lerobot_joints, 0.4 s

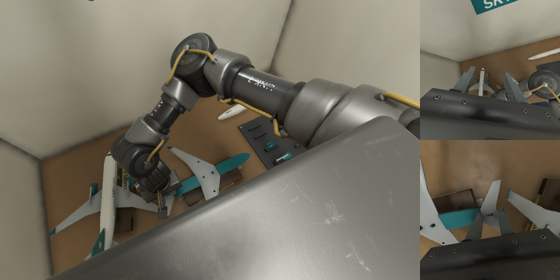R joints 77 -11 -119 102 -67 -18 21, 323 27 96, 1 0 -100, -4 100 -1, 31. L joints 151 1 -106 100 -72 28 -18, 485 18 638, 50 5 -87, -37 -89 -26, 62. Torso joints 945. Base. Head -26 61. Camera 110 -28 765, 44 -21 -87, -44 -90 0
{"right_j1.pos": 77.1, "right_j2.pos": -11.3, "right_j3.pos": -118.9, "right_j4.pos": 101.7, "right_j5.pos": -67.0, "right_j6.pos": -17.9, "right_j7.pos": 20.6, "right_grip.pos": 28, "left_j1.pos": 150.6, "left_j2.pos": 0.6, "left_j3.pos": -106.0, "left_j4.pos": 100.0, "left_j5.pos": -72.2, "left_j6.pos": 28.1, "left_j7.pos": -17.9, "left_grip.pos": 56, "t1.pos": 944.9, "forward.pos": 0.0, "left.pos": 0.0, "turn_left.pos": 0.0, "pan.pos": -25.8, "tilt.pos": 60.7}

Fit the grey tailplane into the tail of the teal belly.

{"right_j1.pos": 77.0, "right_j2.pos": -11.3, "right_j3.pos": -119.0, "right_j4.pos": 101.6, "right_j5.pos": -66.9, "right_j6.pos": -17.9, "right_j7.pos": 20.6, "right_grip.pos": 42, "left_j1.pos": 150.6, "left_j2.pos": 0.6, "left_j3.pos": -106.0, "left_j4.pos": 100.0, "left_j5.pos": -72.2, "left_j6.pos": 28.1, "left_j7.pos": -17.9, "left_grip.pos": 56, "t1.pos": 944.9, "forward.pos": 0.0, "left.pos": 0.0, "turn_left.pos": 0.0, "pan.pos": -25.8, "tilt.pos": 60.7}
